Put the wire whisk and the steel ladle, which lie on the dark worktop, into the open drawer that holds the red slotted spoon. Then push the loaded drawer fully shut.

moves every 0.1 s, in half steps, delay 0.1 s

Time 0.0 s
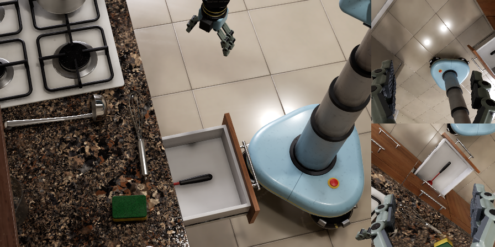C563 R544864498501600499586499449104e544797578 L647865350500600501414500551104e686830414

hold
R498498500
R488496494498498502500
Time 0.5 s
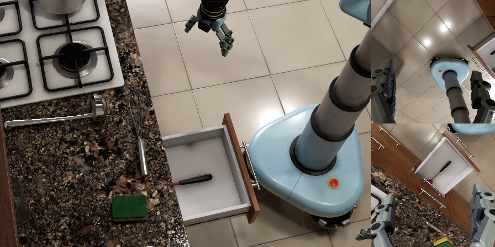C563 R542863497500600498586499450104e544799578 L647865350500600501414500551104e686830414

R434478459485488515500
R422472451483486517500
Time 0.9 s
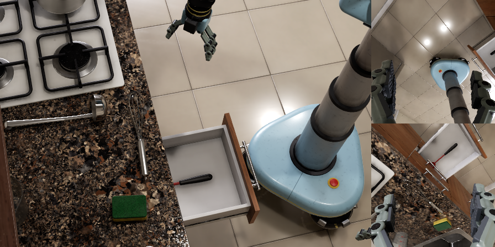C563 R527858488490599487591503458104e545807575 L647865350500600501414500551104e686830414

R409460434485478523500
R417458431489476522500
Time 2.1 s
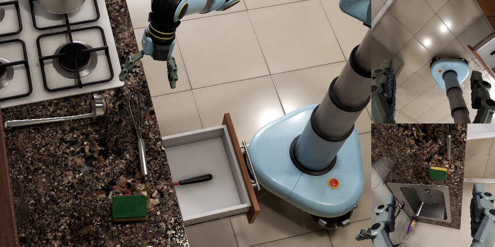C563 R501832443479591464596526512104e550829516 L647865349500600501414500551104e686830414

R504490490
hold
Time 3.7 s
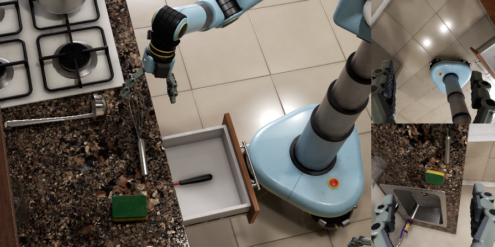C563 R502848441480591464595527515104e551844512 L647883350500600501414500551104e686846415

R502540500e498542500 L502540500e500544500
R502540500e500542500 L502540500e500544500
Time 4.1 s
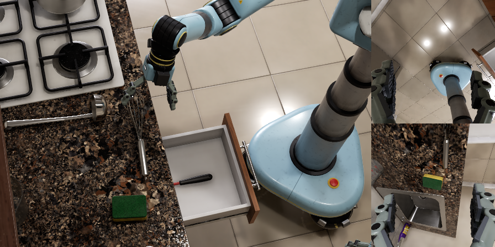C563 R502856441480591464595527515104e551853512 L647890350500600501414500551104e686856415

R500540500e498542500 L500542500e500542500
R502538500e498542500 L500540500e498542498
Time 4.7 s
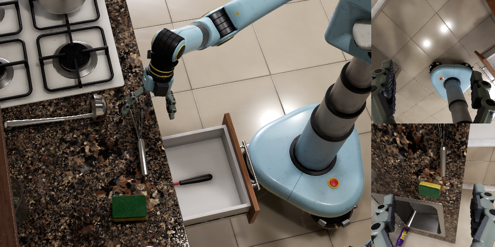C563 R502871441480591464595527515104e550867513 L647905350500600501414500551104e686870414

R502540500e498542500 L502542500e500544498
R502538500e498542500 L502540500e500544498
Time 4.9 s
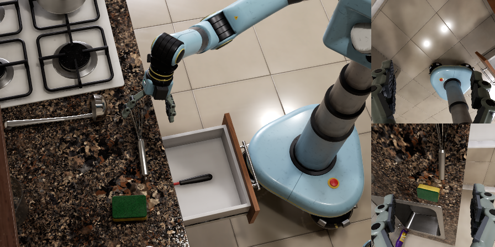C563 R502875441480591464595527515104e550872513 L647910350500600501414500551104e686874414

R500536502e496540500 L500538502e498544498
R500540502e496542500 L500540502e498546498
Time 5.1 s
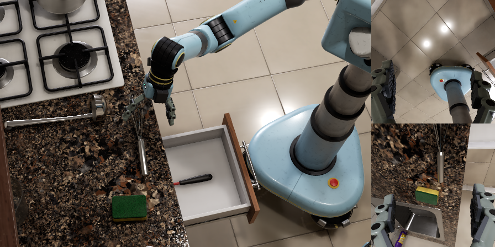C563 R502879441480591464595527515104e550876513 L647914350500600501414500551104e686879414

R500542500e498544500 L500540500e498546498
R500542500e498544500 L500542500e498546498
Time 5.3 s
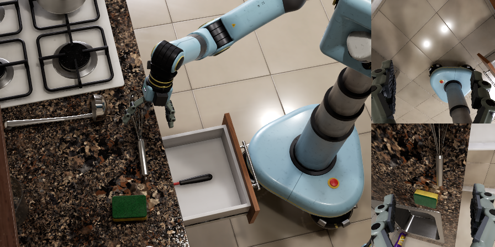C563 R502884441480591464595527515104e549880513 L647918350500600501414500551104e686884414

R500536500e496542500 L500540498e498544496
R502530502e494540498 L500536500e498544496
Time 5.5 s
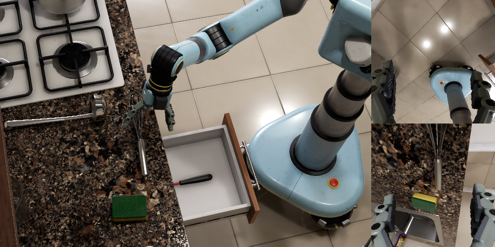C563 R502888441480591464595527515104e549885513 L647923350500600501414500551104e686889414

R502522502e494532498 L500528500e498536496
R500514500e496520498 L502518502e498522498
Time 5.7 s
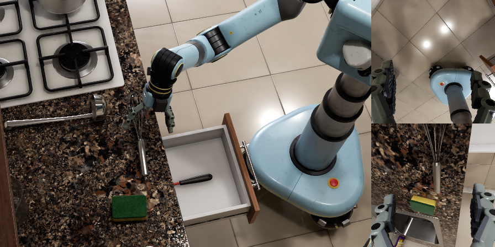C563 R502891441480591464595527515104e549889512 L647926349500600501414500551104e685893414

R500504500
hold
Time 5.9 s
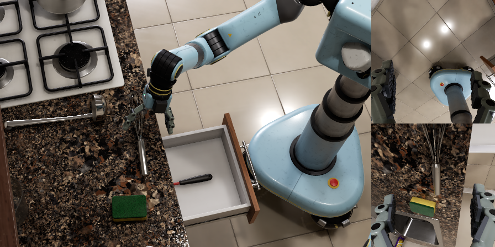C563 R502892441480591464595527515104e548892512 L647928349500600501414500551104e685896413

L500500500
L500502500
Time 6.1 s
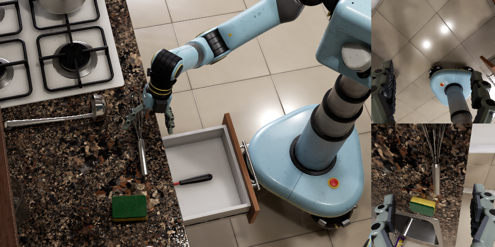C563 R502892441480591464595527515104e548892512 L647928350500600501414500551104e685896414

hold
R498504498502500498460
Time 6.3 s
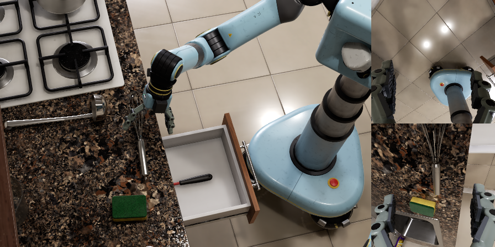C563 R502892441480591464595527515104e548892512 L647928349500600501414500551104e685896413

R490514494506500496460
R483526485512502492460
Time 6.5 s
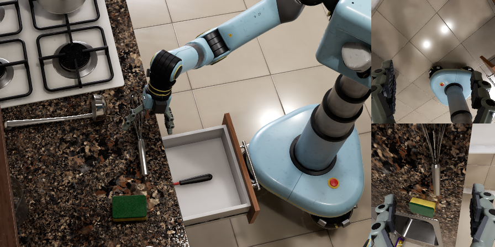C563 R501893441481592465595526516099e548891512 L647928350500600501414500551104e685896413

R479538481520504489460
R483542479525502485463
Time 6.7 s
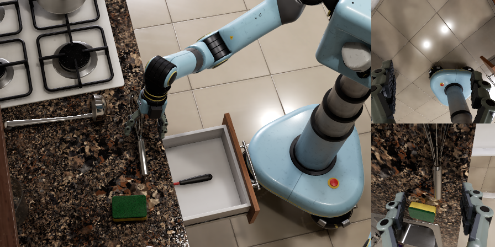C563 R499896439483594470596522516074e549890508 L647928350500600501414500551104e685896413

R489538482525502485500
R495534484525504485500
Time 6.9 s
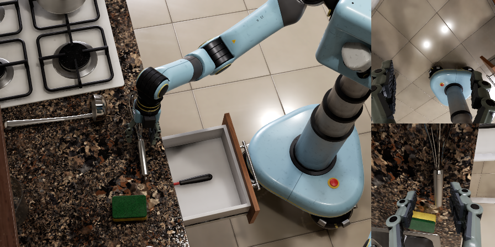C563 R497901436489597479597514517046e550887501 L647928349500600501414500551104e685896414

R503532486525504487500
R506528488525502487500
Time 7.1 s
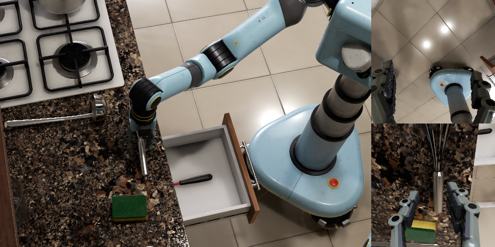C563 R497905435495599488598507517044e551883494 L647928349500600501414500551104e685896414

R506524492520502489500
R504522496516502491500
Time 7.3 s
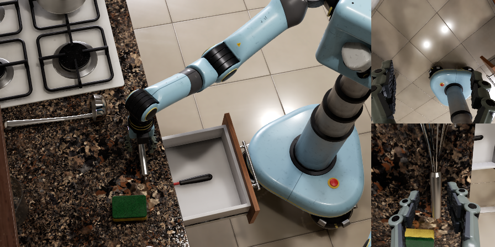C563 R497908433500600496599501517044e552878489 L647928349500600501414500551104e685896414

R504524498512502494500
R502524500510500496500
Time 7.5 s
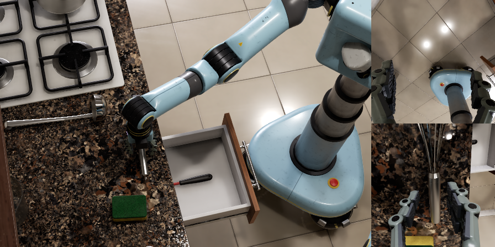C563 R498910433503600502599496516044e553873485 L647928349500600501414500551104e685896414

R504526502508500496500
R504522502504500496500
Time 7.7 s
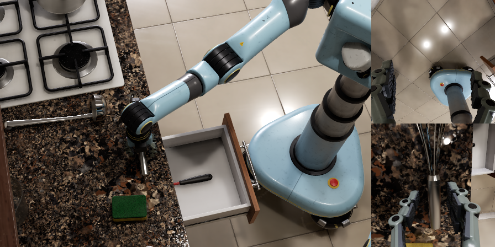C563 R498913433505600505599494516044e553871484 L647928349500600501414500551104e685896414

R502514504
hold
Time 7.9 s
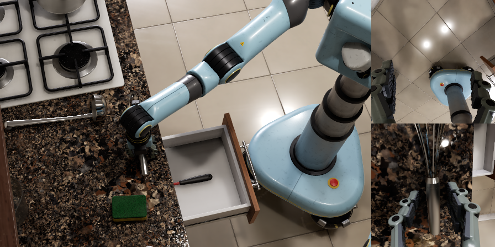C563 R498915433506600507599493516044e553869483 L647928349500600501414500551104e685896413

hold
hold
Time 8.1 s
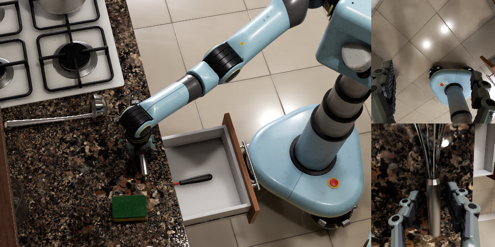C563 R498916433506600507598493516044e553870483 L647928349500600501414500551104e685896413

R500498500502500500460
R500498500502500500460
R502498500500500500460
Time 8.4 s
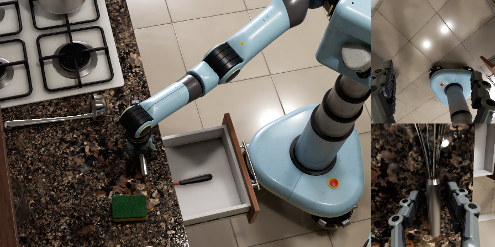C563 R498916434506600507599493516043e553869483 L647928349500600501414500551104e685896413

R502500500498500500466
R500500502
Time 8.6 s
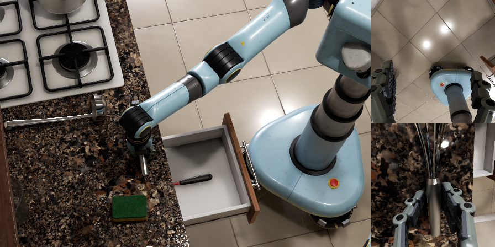C563 R498916433506600507598493516021e553869483 L647928349500600501414500551104e685896413

hold
R500494500
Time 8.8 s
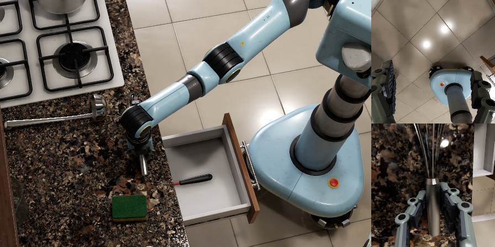C563 R498916433506600507598493516018e553869483 L647928349500600501414500551104e685896413

R502478494500502500500
R511462482498504500500
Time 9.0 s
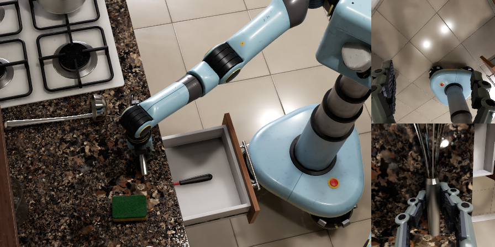C563 R498915433506600507598493516018e553869483 L647928349500600501414500551104e685896413

R530458463496506498500
R542466452494508496500
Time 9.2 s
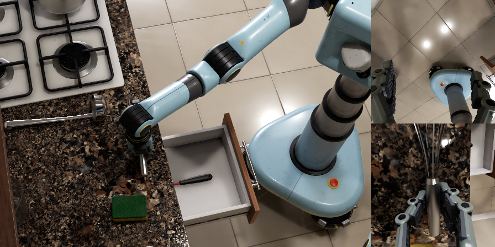C563 R499912432506600506599493514018e553867482 L647928349500600501414500551104e685896413

R538474453494508496500
R527484469
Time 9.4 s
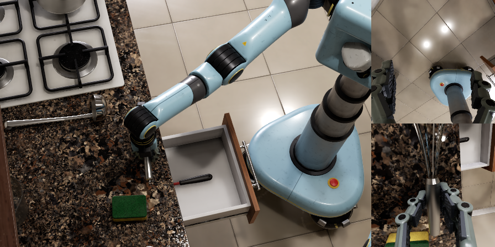C563 R503908427508600504599492512018e555865479 L647928349500600501414500551104e685896413

R515492485
hold
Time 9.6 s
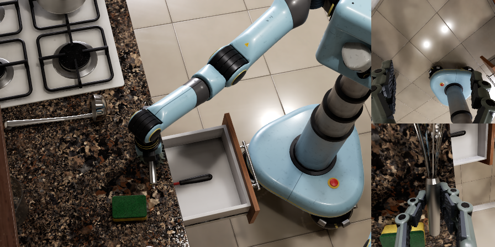C563 R506906423509600503599491510018e556864477 L647928349500600501414500551104e685896413

hold
R500498502
